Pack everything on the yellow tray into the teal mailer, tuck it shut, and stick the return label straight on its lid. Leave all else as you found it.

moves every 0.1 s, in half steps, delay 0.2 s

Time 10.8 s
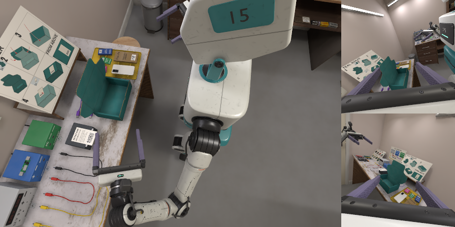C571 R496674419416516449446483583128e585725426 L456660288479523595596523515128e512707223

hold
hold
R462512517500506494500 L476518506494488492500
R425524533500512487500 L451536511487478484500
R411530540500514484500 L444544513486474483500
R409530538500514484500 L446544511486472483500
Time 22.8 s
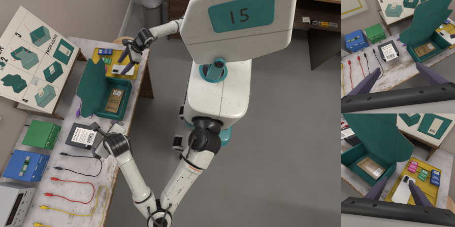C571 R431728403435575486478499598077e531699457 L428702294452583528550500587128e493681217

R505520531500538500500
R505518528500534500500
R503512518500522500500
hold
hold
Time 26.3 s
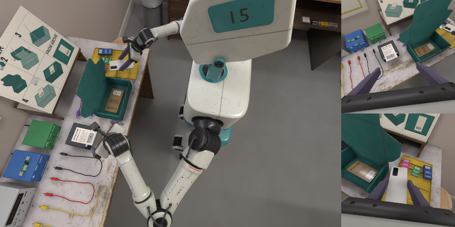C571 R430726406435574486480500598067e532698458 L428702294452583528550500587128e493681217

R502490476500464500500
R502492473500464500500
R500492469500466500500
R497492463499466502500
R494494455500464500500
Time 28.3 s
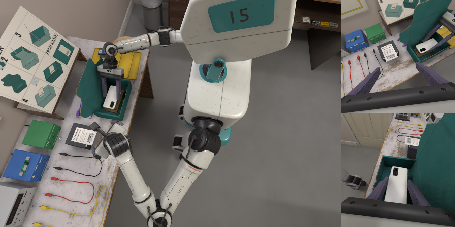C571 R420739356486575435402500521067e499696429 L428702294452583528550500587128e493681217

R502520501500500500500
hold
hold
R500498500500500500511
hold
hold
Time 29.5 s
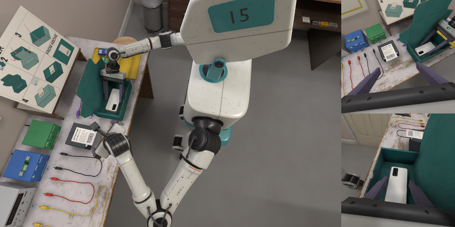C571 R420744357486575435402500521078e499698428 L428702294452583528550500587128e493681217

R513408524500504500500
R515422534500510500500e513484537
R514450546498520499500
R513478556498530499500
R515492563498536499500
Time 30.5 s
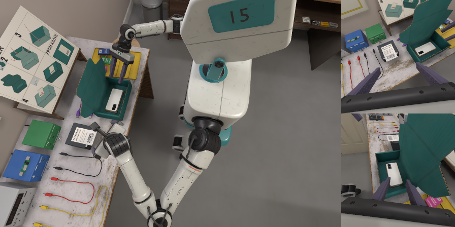C571 R428723383459574447421499561055e518694453 L428702294452583528550500587128e493681217

R503502571498536499500
R497504571500536500500
R489504580501538498500
R480506588501538498500
R470510593500536500500
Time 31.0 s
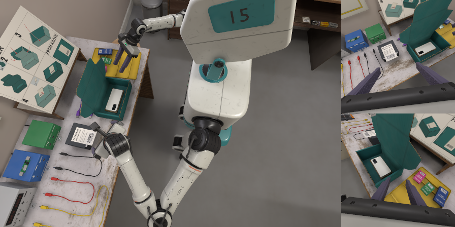C571 R428723403443574465447500585055e530693461 L428702294452583528550500587128e493681217

R462514594500536500500
R456514591502538501500
R450514586502538501500
R444518584500534500500
R437522580500528500500
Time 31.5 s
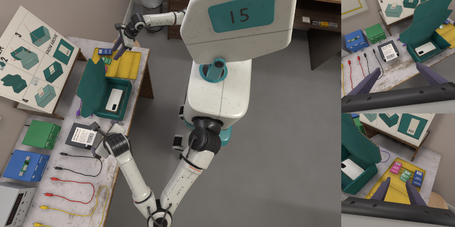C571 R417726428434574486480500598055e530693461 L428702294452583528550500587128e493681217

R429526574502522501500
R428528562503518500500
R456518536503512500500
R485504511502504501500
hold
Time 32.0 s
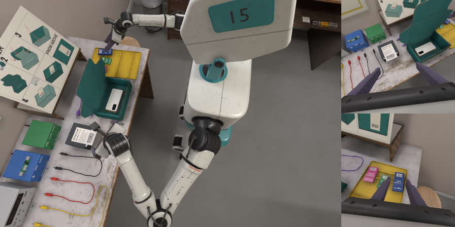C571 R400733446434575500500500600055e519693454 L428702294452583528550500587128e493681217

hold
R482530500
R469558502
R474562499
R484548500
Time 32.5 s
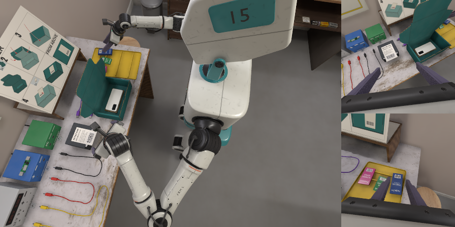C571 R396739446433575500500500600055e516695451 L428702294452583528550500587128e493681217

R494526500
hold
R500502500
R500500500502500501460
R500500500500500500460
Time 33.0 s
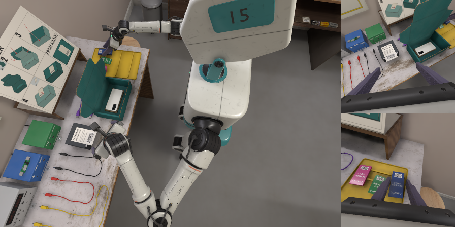C571 R395746446433574500500500600055e515697449 L428702294452583528550500587128e493681217

R500500500500500500460
hold
hold
R500500500500500500490
R500500500500500500490
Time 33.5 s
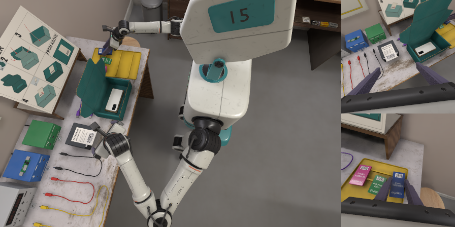C571 R394746446433574500500500600044e515697449 L428702294452583528550500587128e493681217

R500500500500500500490
R500500500500500500490
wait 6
R511466496
R526432491
R550430482500502500500
R570446470498504499500
R581464464498504499500
R583472455
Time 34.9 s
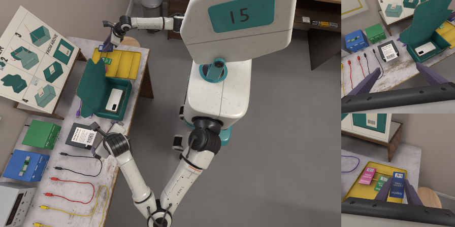C571 R403733443433574501501499600044e523695456 L428702294452583528550500587128e493681217

R578476446498504499500
R568478432
R553484419500504497500
R537486411501504498500
R522490403500504500500
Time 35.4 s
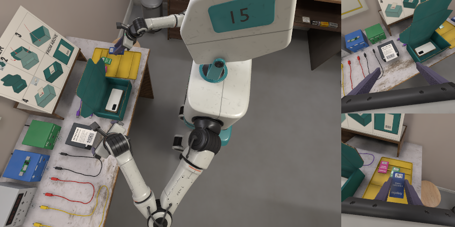C571 R423726428433574503505500600044e532695460 L428702294452583528550500587128e493681217

R513490401500504500500
R505492399498504499500
R496496400498504499500
R489498402500506500500e430508435
R485500400500506500500e425482444
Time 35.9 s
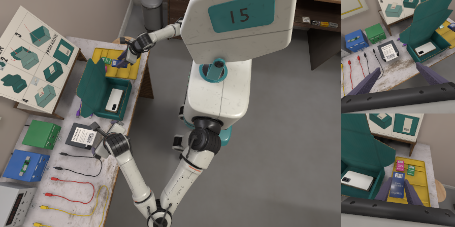C571 R428723402433574506509500600044e518702447 L428702294452583528550500587128e493681217

R479500401500504500500e422460449
R477500404500504500500e424450448
R477500404498504499500e429446442
R478504405497504500500e437446438
R482524419e453456444
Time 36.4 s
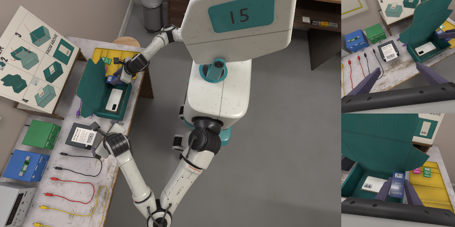C571 R423723375434574510515499599044e497692431 L428702294452583528550500587128e493681217

R485548440500502500500e470472456
R490568468e484482476
R495578490e500504494
R499564502e507516501
R500542503e503508500
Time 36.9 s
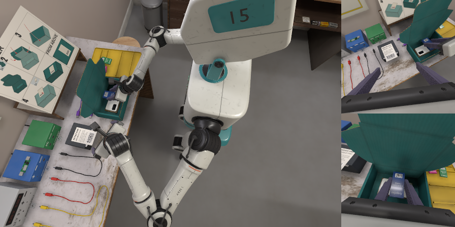C571 R418735358434574513518499598044e490686420 L428702294452583528550500587128e493681217

R502520501e499498502
R500506500
hold
hold
R500500500500500500512
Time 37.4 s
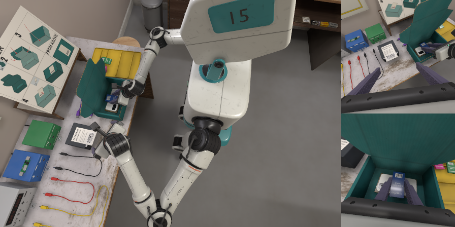C571 R418743359434574512517500599044e490686421 L428702294452583528550500587128e493681217

hold
hold
hold
R503492500
R504454498
R507416504
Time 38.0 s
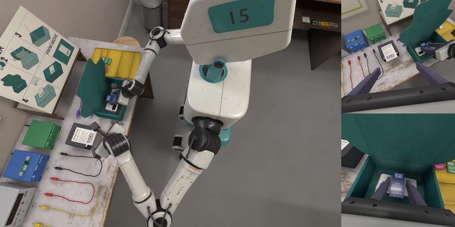C571 R418743359434574512517500599056e490686421 L428702294452583528550500587128e493681217

R513412524
R520428551500498503500
R523458578502494504500
R526484593502492504500
R522498600500492506500e566488601
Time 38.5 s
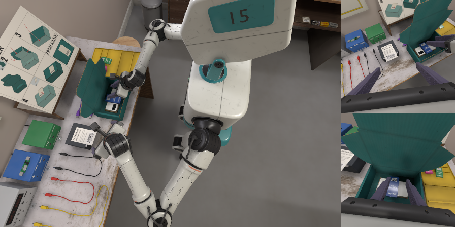C571 R422724366432573511515500599056e492678433 L428702294452583528550500587128e493681217

R515504602500494506500
R502510602500494503500
R488518600500492503500
R474526596500492506500
R462532588500494506500
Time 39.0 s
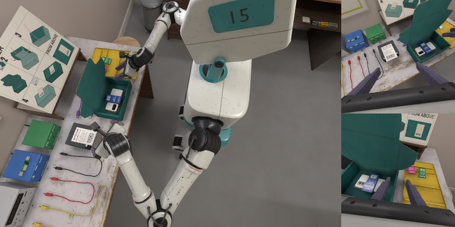C571 R425724394429570506508500600056e512676457 L428702294452583528550500587128e493681217

R446540572502494504500e524500515
R433544553502494504500e497502497
R419546521
R417544492
R448526484
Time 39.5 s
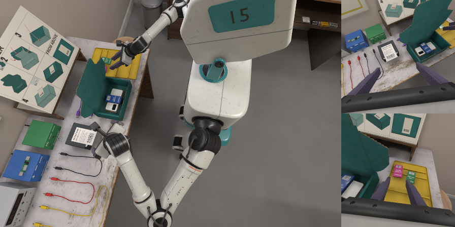C571 R411735414426567502502499600056e516677459 L428702294452583528550500587128e493681217

R484508491
hold
hold
hold
hold
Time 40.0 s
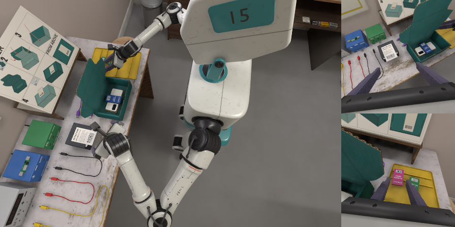C571 R402739412426567502502499600056e511680455 L428702294452583528550500587128e493681217

R472512499
R446526501
R446530501
R460524500
R479514500
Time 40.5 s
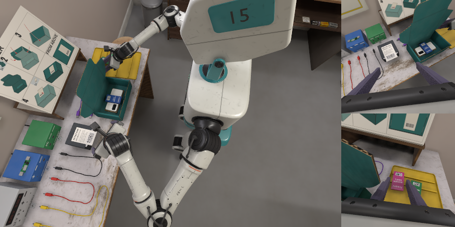C571 R393744412426567502502500600056e506682449 L428702294452583528550500587128e493681217

hold
hold
R500500500500502500460
R500500500500502500460
R500500500500500500460
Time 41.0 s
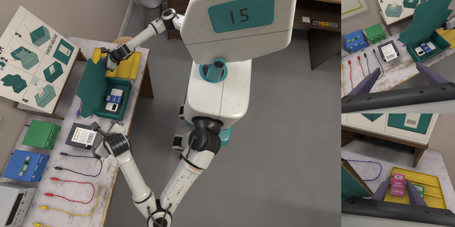C571 R391745412426567502503500600056e504683447 L428702294452583528550500587128e493681217

hold
R502500501500500500460
R500500500500500500490
R500500500500500500490
R500500500500500500490
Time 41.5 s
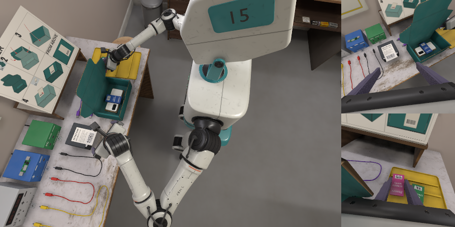C571 R391745412426567502503499600044e504683447 L428702294452583528550500587128e493681217

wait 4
R514476502e507480516
R533454507e523472535
R557458525e544476550
R578476541
R588478541
R592474531498500499500
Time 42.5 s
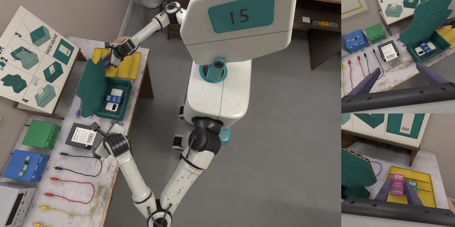C571 R403737417426567503503499600044e513678457 L428702294452583528550500587128e493681217

R592464513498504499500
R587458493500504500500
R571458463500506500500e522484514
R549460437500506500500e482492493
R520470415501506498500e444504473
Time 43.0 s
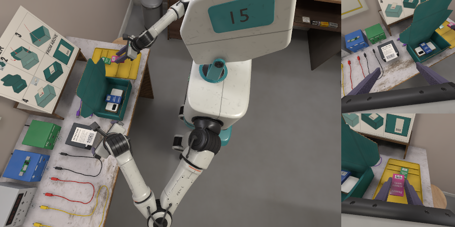C571 R426727418425566504506500600044e529673468 L428701294452583528550500587128e493681217

R498480404e420516452
R486488399500504500500e412518440
R482494401500506500500e411516429
R479498401500506500500e416516420
R478500400500506500500e424516417
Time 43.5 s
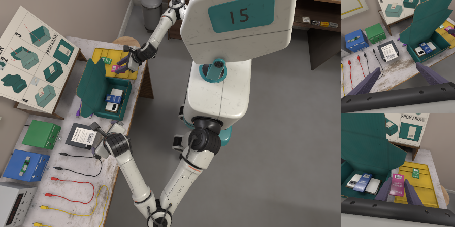C571 R427722392426567508511500599044e509676454 L428702294452583528550500587128e493681217

R478502400e432516410
R478504402499504502500e442514408
R479512408499506502500e452510409
R479526417e458494414
R487554447500502500500e473486445
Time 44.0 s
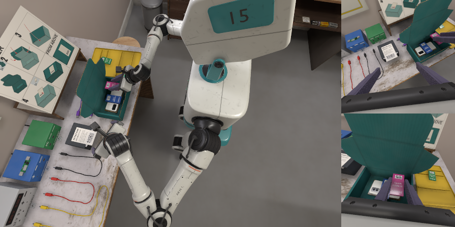C571 R421724365427567513517500599044e491680429 L428702294452583528550500587128e493681217

R493574481e491498477
R497564497e501510493
R502542501e501506498
R502520501e498498499
R500506500
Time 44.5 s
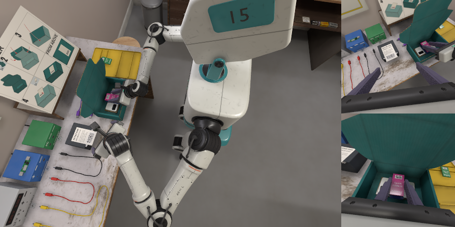C571 R419738358427567513518500598044e488680421 L428702294452583528550500587128e493681217

hold
hold
R500500500500500500512
hold
hold
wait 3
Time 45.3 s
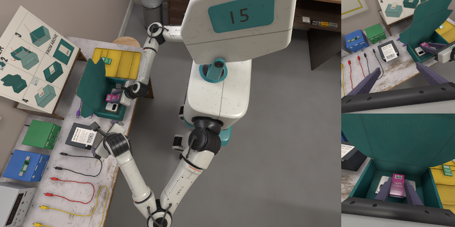C571 R419739358427567513517500598056e488680420 L428702294452583528550500587128e493681217

R502492501
R504458501
R508424506500500500497
R514426530
R519446558
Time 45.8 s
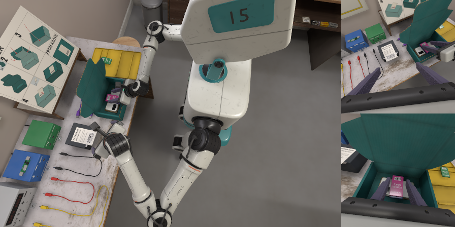C571 R420730359427567513517500598056e487676422 L428702294452583528550500587128e493681217

R523470580
R523488590e544482585
R523496593e550482583
R522496595e557486578
R515498597500502497500e561488570
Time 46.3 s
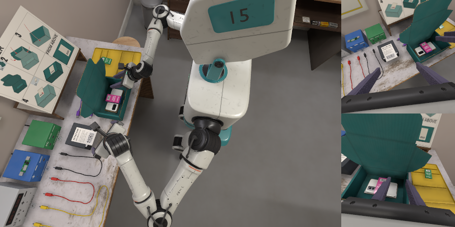C571 R426722380426567513517500599053e497669443 L428702294452583528550500586128e493681217

R505500596e565488566
R490504594e563490556
R475510591e553492543
R459514586e536496526
R448516576e523496517
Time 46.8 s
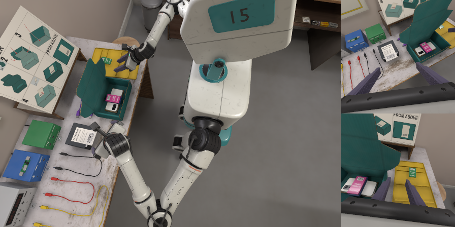C571 R425723406427568513518500598053e514667460 L428702294452583528550500587128e493681217

R440522570
R434528565500502500500
R432538555
R434540544
R461526524
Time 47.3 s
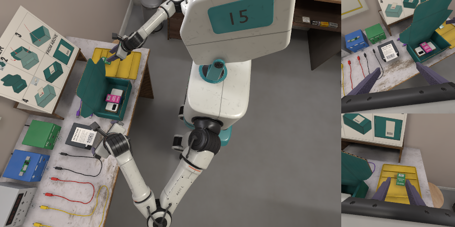C571 R408730425428568514519500598053e515668461 L428701294452583528550500587128e493682217

R486508507
hold
hold
hold
hold
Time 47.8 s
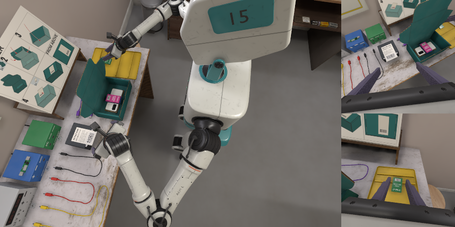C571 R402733428428568514519500598053e512670459 L428702294452583528550500587128e493682217

R487530502e491510489
R475558505e481524479
R478564505e480526477
R486552504
R493526502
R500508500
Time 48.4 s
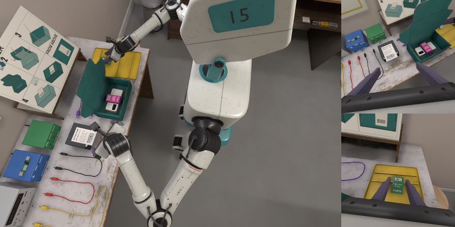C571 R398744429428568514519500598053e509675454 L428702294452583528550500587128e493681217

hold
R500500500500500500460
R500500500500500500460
R500500500500500500460
hold
R500500500500500500460
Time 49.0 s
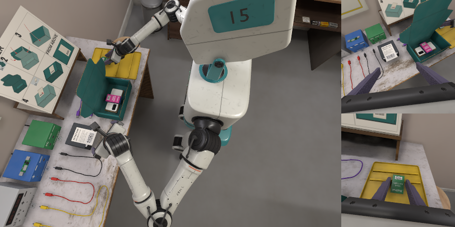C571 R398747429428568514519500598053e509675454 L428702294452583528550500587128e493681217

R500500500500500500490
R500500500500500500490
R500500500500500500490
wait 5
R511464496
R525430492
R546426486500500497500
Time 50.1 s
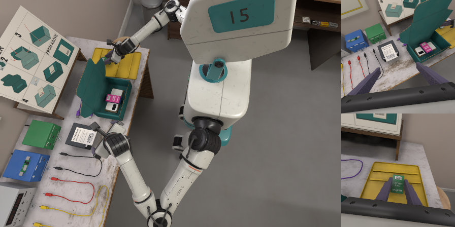C571 R398746429428568514519500598041e509674455 L428702294452583528550500587128e493681217

R566440478500500494500e532466530
R578452470500500494500e533466529
R582462459500500494500
R575470446499500492500
R566476432499500492500
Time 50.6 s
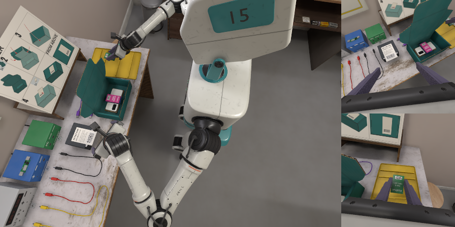C571 R414728423429569513519500598041e518666463 L428702294452583528550500587128e493681217

R547482417498500493500
R528488406498500493500e446492465
R509496400499500492500
R496500400499500492500
R485500400498498493500
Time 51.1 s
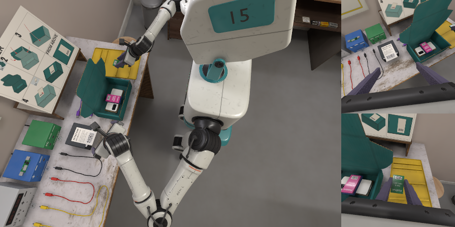C571 R428723402434574512518500598041e508664456 L428702294452583528550500587128e493682217

R479502401498498493500
R477502401498498493500e441502421
R477504404498500496500e446498415
R476508405498500496500
R477518412498498496500
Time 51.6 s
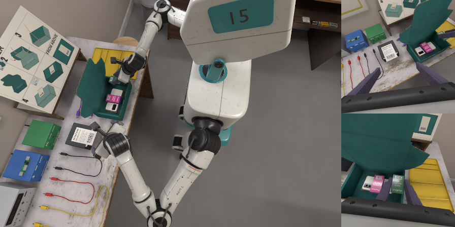C571 R423723374439579511518500598041e490665434 L428701294452583528550500587128e493681217

R484544442
R491566474
R495562493
R498540499
R500520500498500499500
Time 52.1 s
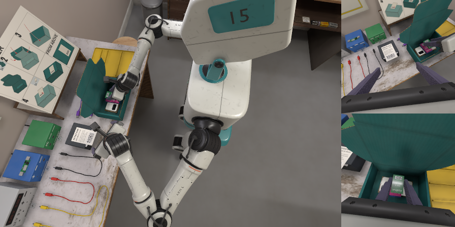C571 R419734358441580511517500598041e486672421 L428702294452583528550500587128e493681217

R502506501
hold
hold
R500500500500500500513
hold
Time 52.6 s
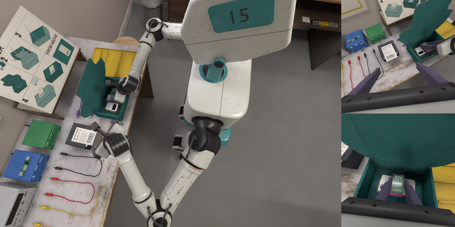C571 R418738358441580510517500598041e486673421 L428702294452583528550500587128e493681217

hold
hold
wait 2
R500492500
R506454502
R510418506501498498470
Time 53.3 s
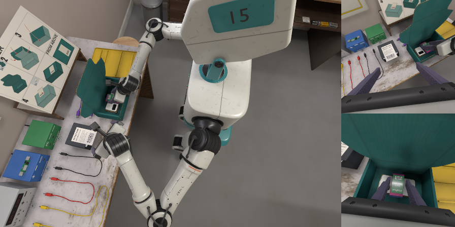C571 R419738358441580510517500598054e486673421 L428702294452583528550500587128e493681217

R510422513502488494500
R510444519503476490500
R509460526503468490500e518460550
R511466528503466487500e521464549 L499500502498502499460
R511466530503466487500e524474549 L488498514493512496460
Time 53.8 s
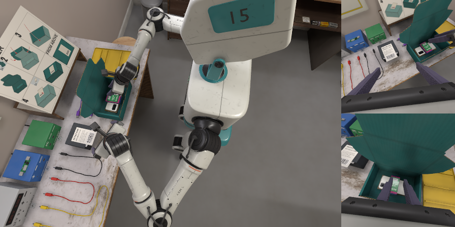C571 R421720363445583503501498600024e488662430 L428702294452583528550500587128e493681217

R511468530503464487500e523482544 L476498525487524494460
R511468533503464487500 L473498532485530493460
R511468533503466487500 L473498532484532494460
R510470532505466485500 L471496531484530494460
R508470533506466487500 L473496529484530494460
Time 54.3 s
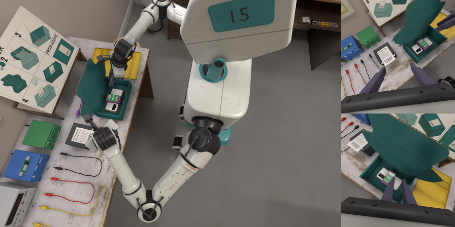C571 R424711371457589489468496595024e495656442 L422701300463588528568506573077e481682228

R504472532505464488500 L474496530485530493468e455478546
R501474533503464487500 L473496529485530493500e458466543
R497476531503466487500 L473496529484530494500e461460543
R492480530506466487500 L471496528484530494500e465456541
R489482528510466488500 L471496528484530494500e468454544
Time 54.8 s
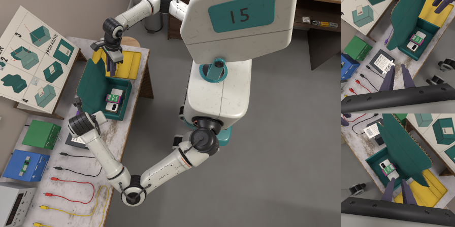C571 R425703380473594481438499579024e497653444 L415700308477595523587509549024e468675241

R487484528513466490500 L471496528485530495500e470454548
R481488528515466492500 L473494529487530494500e474452549
R478490529516468493500 L471494528485530493500e476452556
R474490528516468493500 L469494527484530494500
R471492528518468492500 L471496528485530495500
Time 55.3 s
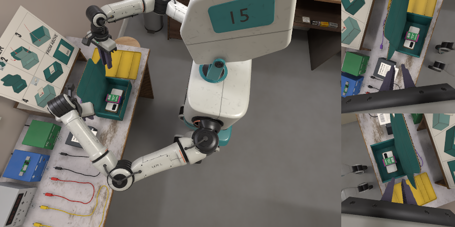C571 R421699388488598486416498555024e492649436 L407699316489598514598508520024e460662255

R468494525518466492500 L471494528485530495500
R465496525516468493500 L471496525484530494500
R471498522512474495500 L476496522485524495500
R476498519511480496500 L480496517490520497500
R477496515511482496500 L483496514491518498500
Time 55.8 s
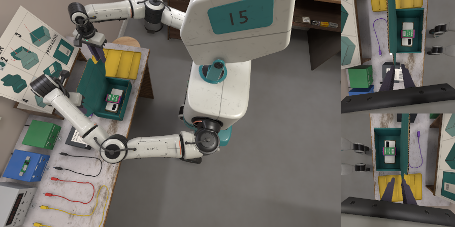C571 R413698395499600498404499528024e485645416 L399698323498600501600502492024e456653278

R482496511510484498500e486492417 L487498510493512499500
L492500506497506500500
L497500503
hold
hold
